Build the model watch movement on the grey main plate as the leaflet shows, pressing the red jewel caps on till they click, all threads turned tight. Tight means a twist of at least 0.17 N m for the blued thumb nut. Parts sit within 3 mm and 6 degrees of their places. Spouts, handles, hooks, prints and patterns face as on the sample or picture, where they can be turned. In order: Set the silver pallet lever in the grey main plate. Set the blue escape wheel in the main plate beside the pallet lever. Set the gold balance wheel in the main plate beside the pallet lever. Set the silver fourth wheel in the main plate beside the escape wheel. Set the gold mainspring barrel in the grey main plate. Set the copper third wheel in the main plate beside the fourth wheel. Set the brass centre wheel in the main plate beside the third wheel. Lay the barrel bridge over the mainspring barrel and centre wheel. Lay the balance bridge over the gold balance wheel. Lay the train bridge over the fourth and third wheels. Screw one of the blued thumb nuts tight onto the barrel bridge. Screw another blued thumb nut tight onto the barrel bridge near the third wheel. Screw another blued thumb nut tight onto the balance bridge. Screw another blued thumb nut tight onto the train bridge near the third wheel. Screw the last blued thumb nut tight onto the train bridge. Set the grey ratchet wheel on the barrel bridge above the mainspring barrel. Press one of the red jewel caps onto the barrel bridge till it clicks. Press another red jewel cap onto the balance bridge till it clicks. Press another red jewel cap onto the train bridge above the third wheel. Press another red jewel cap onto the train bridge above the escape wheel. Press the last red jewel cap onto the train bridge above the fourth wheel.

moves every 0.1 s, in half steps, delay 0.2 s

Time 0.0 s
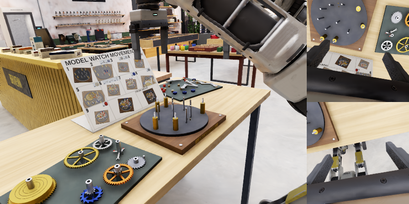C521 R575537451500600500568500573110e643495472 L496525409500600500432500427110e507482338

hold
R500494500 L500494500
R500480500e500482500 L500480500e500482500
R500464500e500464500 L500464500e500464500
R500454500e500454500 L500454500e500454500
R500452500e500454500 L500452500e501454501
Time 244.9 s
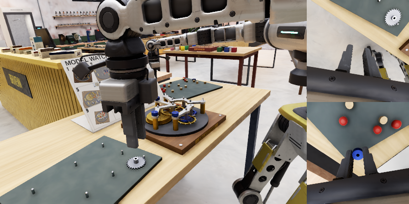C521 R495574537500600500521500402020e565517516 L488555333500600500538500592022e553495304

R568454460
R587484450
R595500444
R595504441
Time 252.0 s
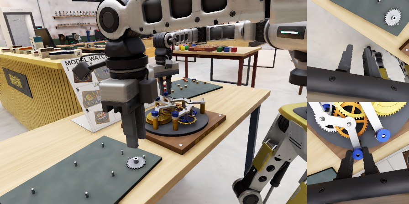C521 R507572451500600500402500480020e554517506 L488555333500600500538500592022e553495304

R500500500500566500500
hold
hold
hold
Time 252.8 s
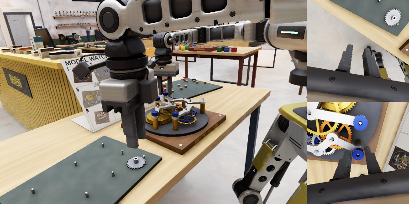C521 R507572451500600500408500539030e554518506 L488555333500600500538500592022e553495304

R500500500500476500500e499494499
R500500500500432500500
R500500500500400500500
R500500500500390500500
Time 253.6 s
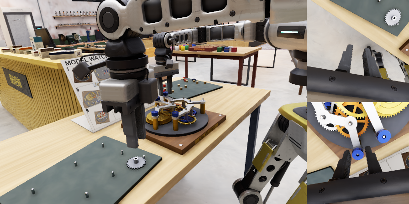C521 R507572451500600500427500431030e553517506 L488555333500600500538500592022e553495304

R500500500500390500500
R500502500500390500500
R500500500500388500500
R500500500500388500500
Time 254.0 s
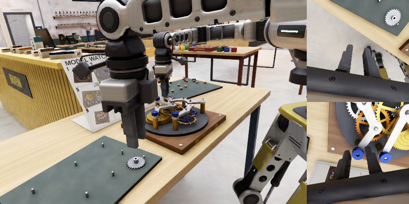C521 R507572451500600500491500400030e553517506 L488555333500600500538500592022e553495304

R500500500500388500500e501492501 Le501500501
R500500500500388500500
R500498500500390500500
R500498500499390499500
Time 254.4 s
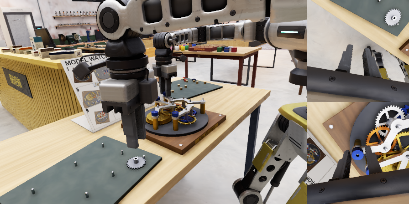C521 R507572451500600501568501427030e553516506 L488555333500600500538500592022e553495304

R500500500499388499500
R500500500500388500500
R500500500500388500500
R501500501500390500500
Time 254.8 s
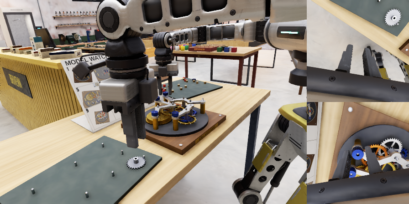C521 R507572451500600500600500501030e554516506 L488555333500600500538500592022e553495304

R500500500500390500500e499494499
R500500500500388500500
R500500500500388500500
R500502500500388500500
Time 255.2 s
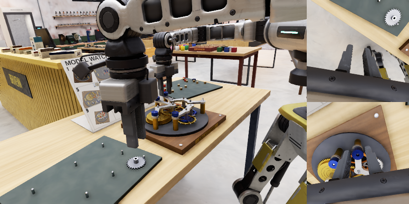C521 R507572451500600500559500581030e554516506 L488555333500600500538500592022e553495304

R500500500500388500500
R500500500500390500500
R500500500500390500500
R500500500500388500500e499494499
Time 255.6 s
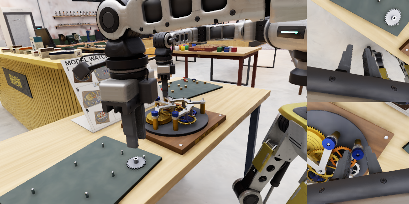C521 R507572451500600500490500600030e554516506 L488555333500600500538500592022e553495304

R500500500500412500500
R500500500500458500500
R500500500
hold
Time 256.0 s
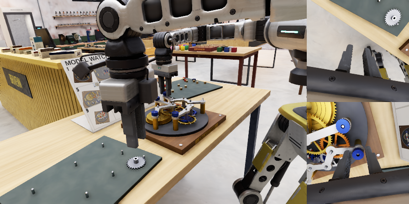C521 R507572451500600500436500576030e554515506 L488555333500600500538500592022e553495304

R500500500500500500470
R500500500
hold
hold
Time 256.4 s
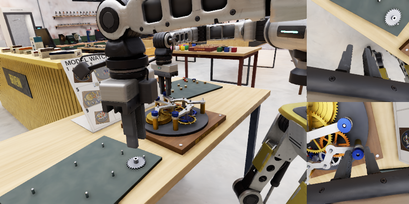C521 R507572451500600500435500576022e554515506 L488555333500600500538500592022e553495304

R500500500500526500500
R500500500500570500500
R500500500500600500500
R500500500500608500500
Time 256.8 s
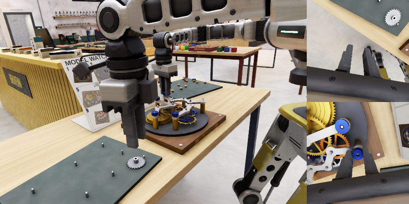C521 R507572451500600500464500593022e554516506 L488555333500600500538500592022e553495304

R500500500500610500500
R500500500500612500500e500494500 Le500502500
R500500500500612500500
R500500500500612500500
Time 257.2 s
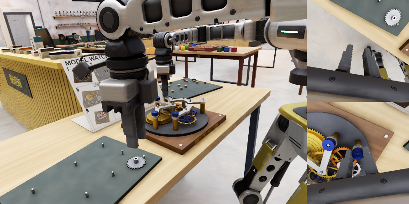C521 R507572451500600500544500590022e554516506 L488555333500600500539500592022e553495304

R500500500500612500500
R500500500500612500500
R500500500500612500500
R500500500500610500500
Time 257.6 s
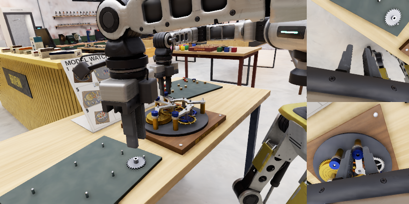C521 R507572451500600500593500537022e554516506 L488555333500600500538500592022e553495304

R500500500500610500500e499498499
R500500500500612500500
R500500500500612500500
R500500500500612500500
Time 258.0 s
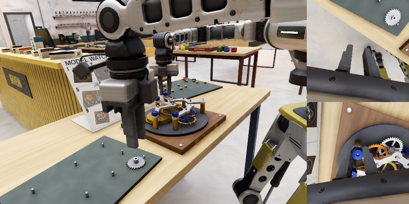C521 R507572451500600500585500448022e554516506 L488555333500600500538500592022e553495304

R500500500500612500500e499496499
R500500500500612500500
R500500500500612500500
R500500500500610500500
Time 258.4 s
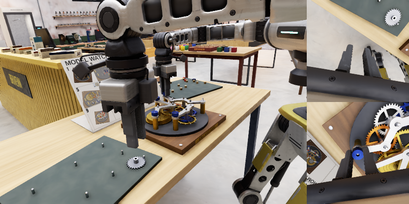C521 R507572451500600500529500404022e554516506 L488555333500600500538500592022e553495304

R500500500500610500500
R500500500500612500500
R500500500500612500500e499496499
R500500500500612500500
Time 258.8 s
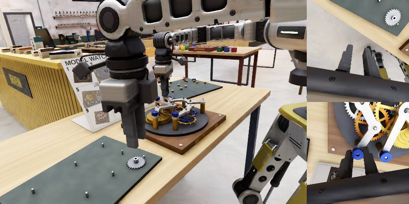C521 R507572451500600500449500414022e554517506 L488555333500600500538500592022e553495304

R500500500500612500500
R500500500500612500500
R500500500500612500500
R500500500500610500500
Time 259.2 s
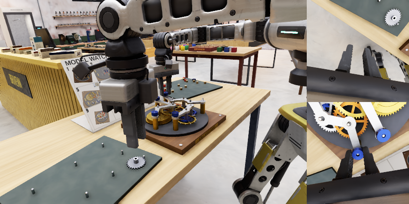C521 R507572451500600500402500480022e554517506 L488555333500600500538500592022e553495304

R500500500500586500500
R500500500500542500500
R500500500500512500500
hold
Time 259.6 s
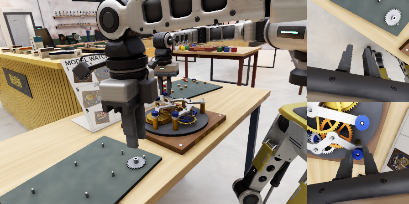C521 R507572451500600500408500539022e554518506 L488555333500600500538500592022e553495304

hold
R500500500500500500510
R500500500500500500509
hold
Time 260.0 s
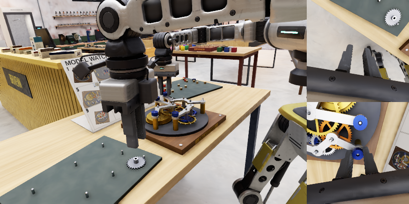C521 R507572451500600500408500540030e554518506 L488555333500600500538500592022e553495304

hold
R500500500500474500500
R500500500500430500500e500494500
R500500500500400500500
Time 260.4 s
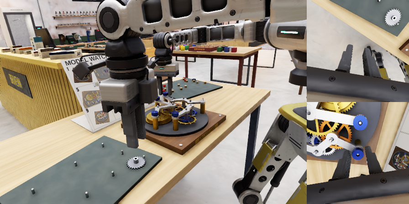C521 R507572451500600500406500533031e554518506 L488555333500600500538500592022e553495304

R500500500500390500500
R500500500500388500500
R500500500500388500500
R500500500500390500500
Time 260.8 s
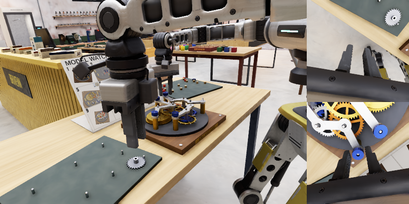C521 R507572451500600500410500457031e554517506 L488555333500600500538500592022e553495304

R500500500500390500500
R500500500500388500500e500494500
R500500500500388500500 Le501508499
R500500500500388500500e500492503
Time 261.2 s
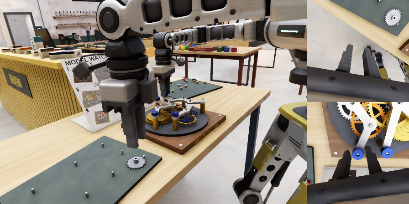C521 R507572451500600500471500404031e554517506 L488555333500600500538500592022e553494304

R500500500500388500500
R500496500500390500500
R500500500500390500500
R500502500500388500500
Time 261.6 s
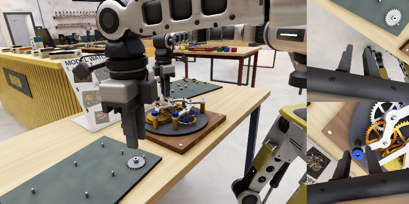C521 R507572451500600500551500414031e554516506 L488555333500600500538500592022e553496304

R500500500500388500500
R500500500500388500500
R500500500500390500500e501494501
R500500500500390500500
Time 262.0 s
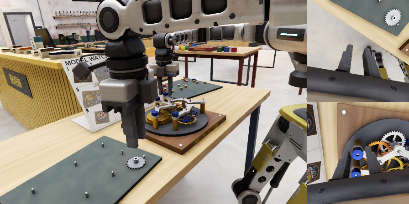C521 R507572451500600500600500491031e554516506 L488555333500600500538500592022e553496304

R500500500500388500500
R500502500501388499500
R500500500500388500500
R500500500500388500500
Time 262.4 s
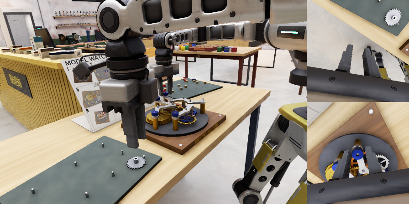C521 R507572451500600500581500559031e554516506 L488555333500600500538500592022e553496304

R500500500500390500500
R500500500500390500500
R500500500500388500500e499494499
R500500500500388500500
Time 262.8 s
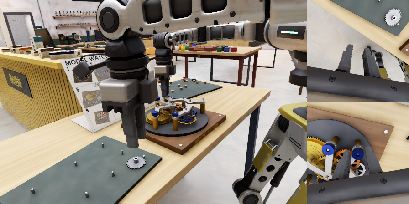C521 R507572451500600500501500600031e554516506 L488555333500600500538500592022e553496304

R500500500500388500500
R500500500500414500500
R500500500500458500500
R500500500
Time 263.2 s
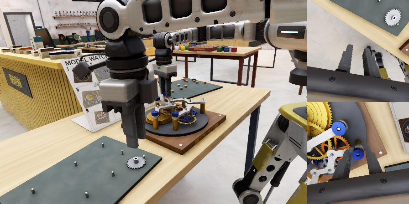C521 R507572451500600500439500579031e554516506 L488555333500600500538500592022e553495304

hold
R500500500500500500470
hold
hold
hold
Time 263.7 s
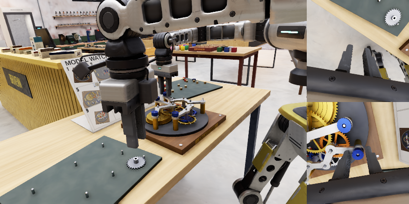C521 R507572451500600500435500576022e554516506 L488555333500600500538500592022e553495304

R500500500500526500500
R500500500500570500500
R500500500500600500500
R500500500500610500500e499496499
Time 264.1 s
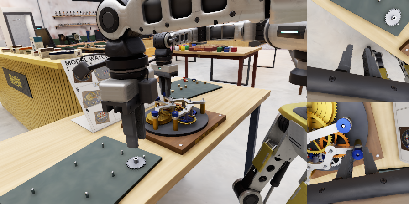C521 R507572451500600500455500589021e554516506 L488555333500600500538500592022e553495304

R500500500500612500500
R500500500500612500500
R500500500500610500500
R500500500500610500500
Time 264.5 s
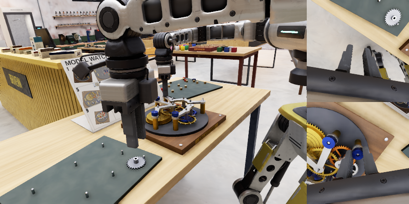C521 R507572451500600500525500597021e554516506 L488555333500600500538500592022e553495304

R500500500500612500500
R500500500500612500500e499498499
R500500500500612500500
R500500500500612500500
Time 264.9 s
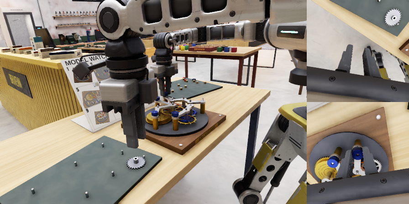C521 R507572451500600500593500537021e554516506 L488555333500600500538500592022e553495304

R500500500500612500500
R500500500500612500500e499498499
R500500500500610500500
R500500500500610500500
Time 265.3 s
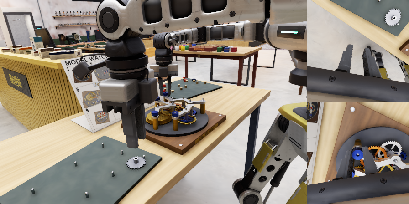C521 R507572451500600500594500466021e554516506 L488555333500600500538500592022e553495304

R500500500500612500500
R500500500500612500500
R500500500500612500500e500498500
R500500500500612500500
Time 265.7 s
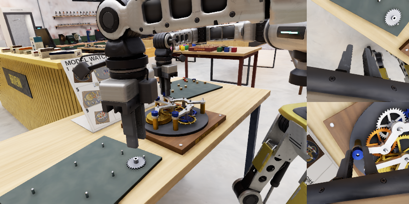C521 R507572451500600500538500408021e553517506 L488555333500600500538500592022e553496304

R500500500500612500500
R500500500499610501500
R500500500499610501500e500498500
R500500500500612500500
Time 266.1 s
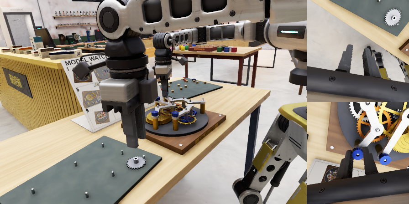C521 R507572451500600500458500409021e554517506 L488555333500600500538500592022e553495304

R500500500500612500500
R500500500500612500500
R500500500500612500500
R500500500500612500500e499498499
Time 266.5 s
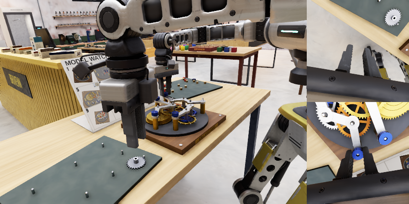C521 R507572451500600500405500470021e554517506 L488555333500600500538500592022e553495304

R500500500500586500500
R500500500500542500500
hold
hold
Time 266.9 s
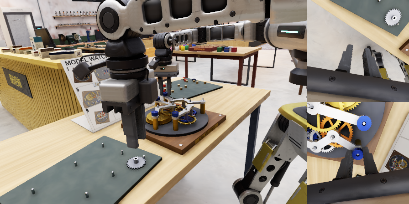C521 R507572451500600500407500538021e554517506 L488555333500600500538500592022e553495304

R500500500500500500510
R500500500500500500509
hold
hold
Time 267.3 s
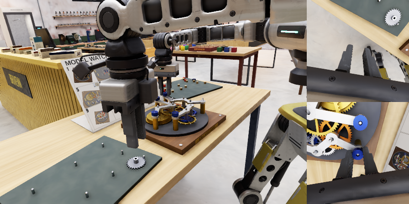C521 R507572451500600500408500539031e554517506 L488555333500600500538500592022e553495304

R500500500500492500500
R500500500500454500500
R500500500500412500500
R500500500500392500500
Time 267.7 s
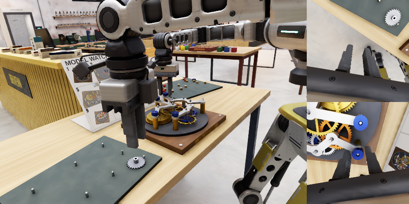C521 R507572451500600500403500526030e554517506 L488555333500600500538500592022e553495304

R500500500500390500500
R500500500500390500500
R500500500500388500500e499494499
R500500500500388500500
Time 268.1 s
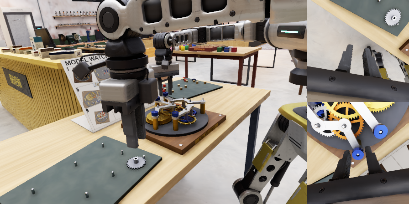C521 R507572451500600500410500457030e554517506 L488555333500600500538500592022e553495304

R500498500500388500500
R500500500500388500500
R500500500500390500500
R500500500500390500500
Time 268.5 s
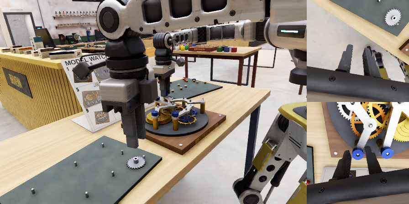C521 R507572451500600500482500402030e554517506 L488555333500600500538500592022e553495304

R500500500500388500500
R500500500500388500500e499496499
R500500500500388500500
R500500500500388500500
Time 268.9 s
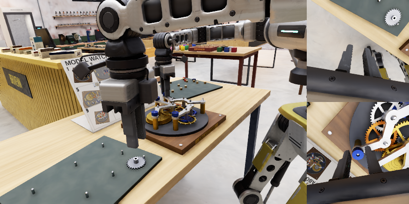C521 R507572451500600500560500420030e554517506 L488555333500600500538500592022e553495304

R500500500500390500500
R500500500500390500500
R500500500500388500500
R500500500500388500500e500492500 Le501500501
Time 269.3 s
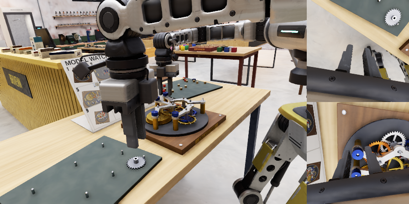C521 R507572451500600500600500490030e554517506 L488555333500600500538500592022e553495304

R500500500500390500500
R500500500500390500500
R500500500500388500500
R500500500501388499500
